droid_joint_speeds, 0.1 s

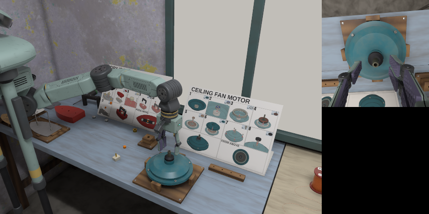R joints 49 105 94 56 75 95 80, 372 -639 925, 0 0 -100, 8 100 0, 56. Torso joints 619. Base. Camera -387 -1060 1569, 76 45 -47, 51 -86 -2

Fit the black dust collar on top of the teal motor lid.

[0.12, 0.19, -0.08, -0.28, -0.07, 0.25, 0.11, 0.53, 0.000, 0.000, 0.000, 0.00]
